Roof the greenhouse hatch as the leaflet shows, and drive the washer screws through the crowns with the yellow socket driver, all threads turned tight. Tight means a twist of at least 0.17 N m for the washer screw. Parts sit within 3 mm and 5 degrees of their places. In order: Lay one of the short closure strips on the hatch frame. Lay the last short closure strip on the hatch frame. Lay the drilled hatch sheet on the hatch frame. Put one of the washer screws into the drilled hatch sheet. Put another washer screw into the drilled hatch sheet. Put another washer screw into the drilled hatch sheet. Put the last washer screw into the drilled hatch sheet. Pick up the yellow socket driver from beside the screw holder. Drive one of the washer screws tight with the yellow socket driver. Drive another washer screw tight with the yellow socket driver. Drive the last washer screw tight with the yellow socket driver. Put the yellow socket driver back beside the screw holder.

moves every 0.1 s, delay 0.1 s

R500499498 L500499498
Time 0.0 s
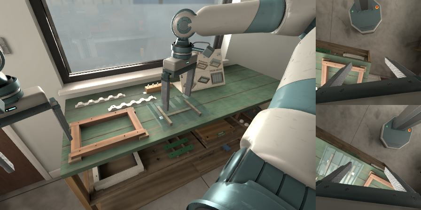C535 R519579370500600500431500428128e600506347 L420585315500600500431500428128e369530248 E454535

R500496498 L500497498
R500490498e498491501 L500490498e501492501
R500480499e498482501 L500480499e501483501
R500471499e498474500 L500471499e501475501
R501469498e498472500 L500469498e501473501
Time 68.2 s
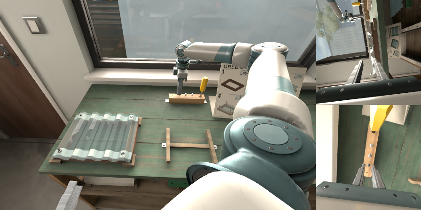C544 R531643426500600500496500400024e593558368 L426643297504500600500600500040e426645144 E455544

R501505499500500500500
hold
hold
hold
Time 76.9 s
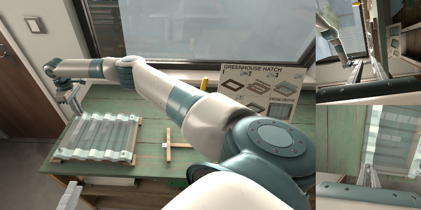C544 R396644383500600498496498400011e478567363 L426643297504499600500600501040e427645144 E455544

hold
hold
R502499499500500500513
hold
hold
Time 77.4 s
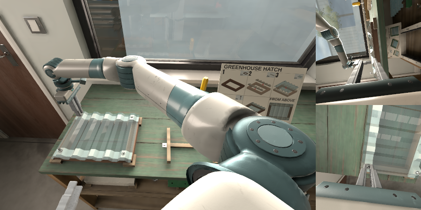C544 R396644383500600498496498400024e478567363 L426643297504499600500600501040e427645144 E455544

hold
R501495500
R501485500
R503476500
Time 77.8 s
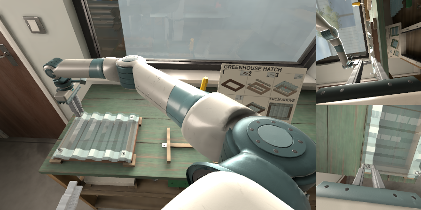C544 R396644383500600498496498400024e478567363 L426643297504499600500600501040e427645144 E455544

R509473501
R520475505
R536480510
R550483514
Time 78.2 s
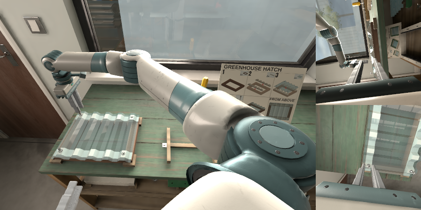C544 R398636384500600498496498400024e482564366 L426643297504499600500600501040e427645144 E455544

R562487517e559493530
R568490519
R570493519
R571496519
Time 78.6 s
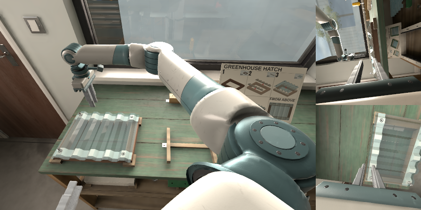C544 R416631389499600499496499400024e501561376 L426643297504499600500600501040e427645144 E455544

R570498518
R570498519500500499500e564497511
R570498519e562494508
R570497519 Le499500501
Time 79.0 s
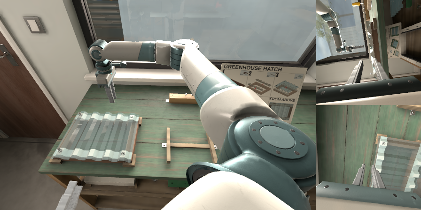C544 R443631397499600499496499400024e524561382 L426643297504500600500600500040e427645144 E455544

R570498518
R570497518
R570499518
R569498518
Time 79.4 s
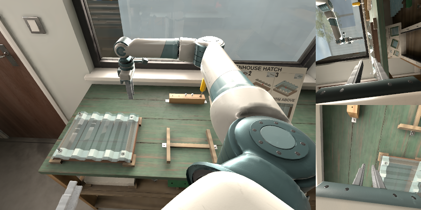C544 R466630404500600499496499400024e546559383 L426643297504500600500600500040e426645144 E455544

R569498519
R569497519
R570498519501500499500
R569498518
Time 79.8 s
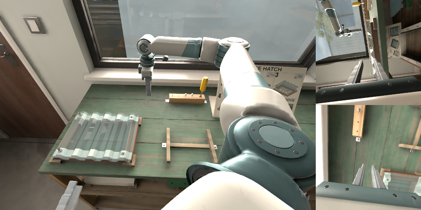C544 R490630410500600499496499400024e567558379 L426643297504500600500600500040e426645144 E455544

R569498518
R569499518
R569500518
R569502518
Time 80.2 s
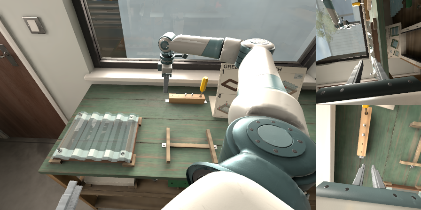C544 R510630416500600500496500400024e584557373 L426643297504500600500600500040e426645144 E455544

R567504518
R562507517501500500500
R550512513
R535516508
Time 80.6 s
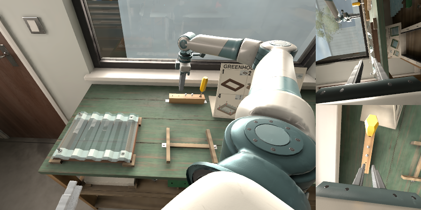C544 R535632424500600499496499400024e596556366 L426643297504500600500600500040e426645144 E455544

R518519504
R507518501
R502512500
R500505499
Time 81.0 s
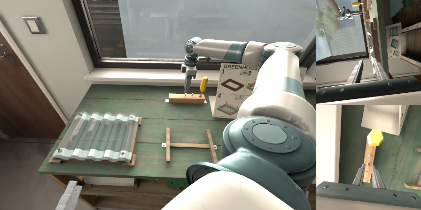C544 R542638425500600500496500400024e599556364 L426643297504500600500600500040e425645144 E455544

hold
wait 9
R499498498
hold
hold
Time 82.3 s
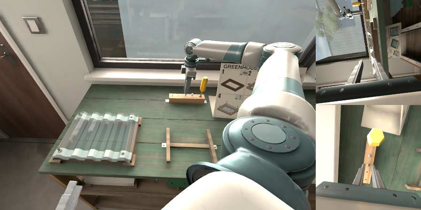C544 R542639425500600500496500400024e599557364 L426643297504500600500600500040e426645144 E455544

hold
R500506499
R501513499
R501518499
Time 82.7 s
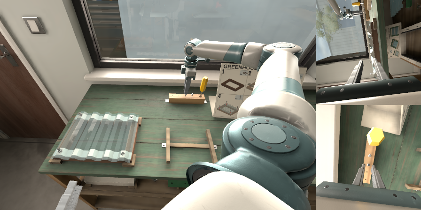C544 R542640425500600500496500400024e599557364 L426643297504500600500600500040e426645144 E455544

R501518498
R500512498
hold
hold
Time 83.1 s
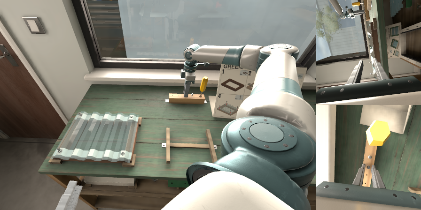C544 R542646425500600500496500400024e599558365 L426643297504500600500600500040e426645144 E455544

hold
R500499499500500500476
hold
hold
hold
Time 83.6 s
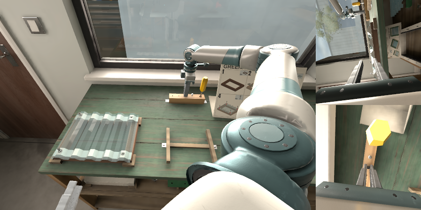C544 R542646425500600500496500400011e598558365 L426643297504500600500600500040e426645144 E455544

R500495499
R500489499
R500482499
R500478498
R500477498
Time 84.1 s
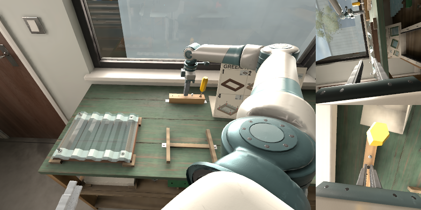C544 R542644425500600500496500400011e599558364 L426643297504500600500600500040e426645144 E455544

R500479498
R500484499
hold
R500495499
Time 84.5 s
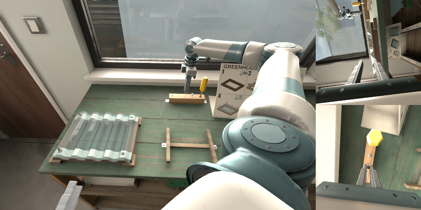C544 R542637425500600500496500400011e600556364 L426643297504500600500600500040e426645144 E455544

hold
hold
hold
R497492495
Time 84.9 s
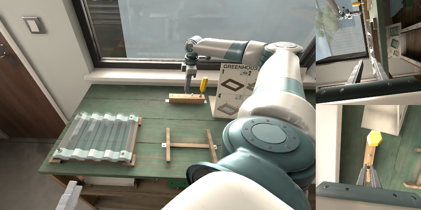C544 R542636425500600500496500400011e600556364 L426643297504500600500600500040e426645144 E455544

R492485489
R482481476
R472482464
R463486454e499496502
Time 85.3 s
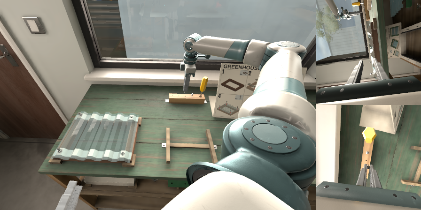C544 R538632421500600500496500400011e601556363 L426643297504500600500600500040e426645144 E455544

R458490448e495497505
R456493446e491499506
R455495444e487501509
R456497444e484502511
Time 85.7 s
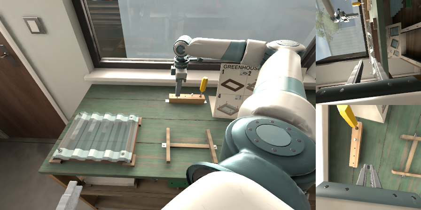C544 R524629404500600501496501400011e600555364 L426643297504500600500600500040e426645144 E455544

R456497444498500500500e479502514
R455498444
R455497444
R455498444
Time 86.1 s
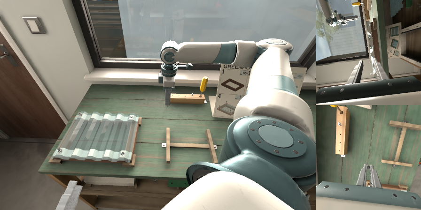C544 R509628386501600500496500400011e593555368 L426643297504500600500600500040e426645144 E455544

R455498444
R455498444499500501500
R455497444e451503520
R456497445
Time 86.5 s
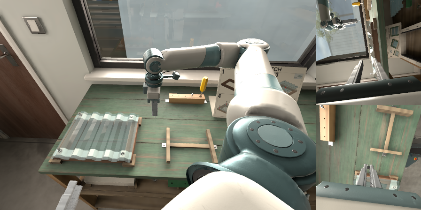C544 R494628367500600500496500400011e580558375 L426643297504500600500600500040e426645144 E455544

R456498445
R456499444
R456500444499500500500
R456502445
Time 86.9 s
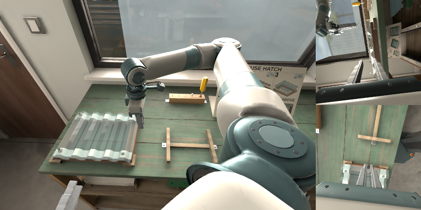C544 R481628351500600500496500400011e560559381 L426643297504500600500600500040e426645144 E455544

R458505447
R464510455
R473514465
R484518478e472512497
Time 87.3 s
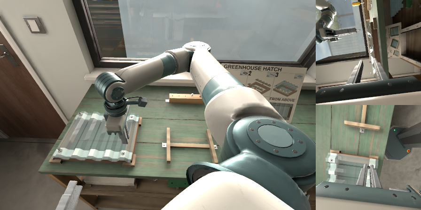C544 R466630332501600499496499400011e536563383 L426643297504500600500600500040e427645145 E455544

R493518489499500501500
R498513496
hold
hold
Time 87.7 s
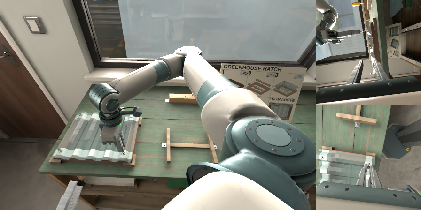C544 R462636328500600498496498400011e528567382 L426643297504500600500600500040e426645144 E455544

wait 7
R501500500
hold
hold
hold
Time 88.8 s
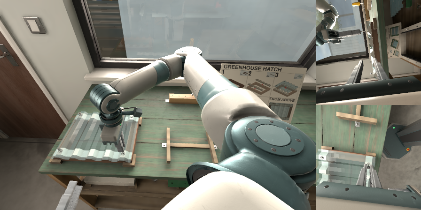C544 R462636328500600498496498400011e529567382 L426643297504500600500600500040e426645144 E455544

R501500499
R501502499
R500504499
R500506499
R500506499
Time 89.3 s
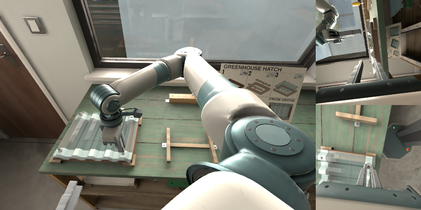C544 R463637328500600498496498400011e529568382 L426643297504500600500600500040e426645144 E455544

R500506499
R501506499
R501506499
R501507499
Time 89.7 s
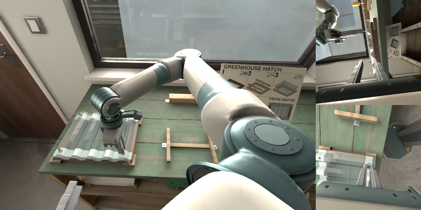C544 R462640328500600498496498400011e529569382 L426643297504500600500600500040e426645144 E455544

R500507499
R500507499
R500506499
R501506499
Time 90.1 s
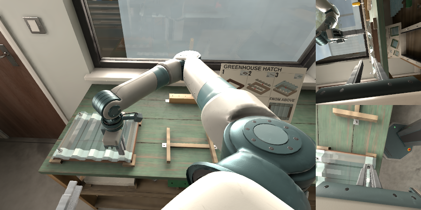C544 R462642328500600498496498400011e529571381 L426643297504500600500600500040e426645144 E455544

R501506499
R501506499
R501505500
R501499499500500500500
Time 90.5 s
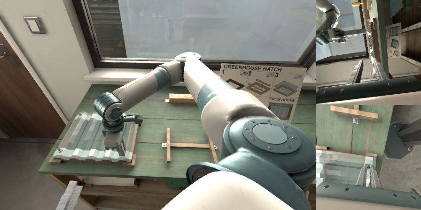C544 R462644328499600498496498400011e530573381 L426643297504499600500600500040e426645145 E455544

hold
hold
hold
hold
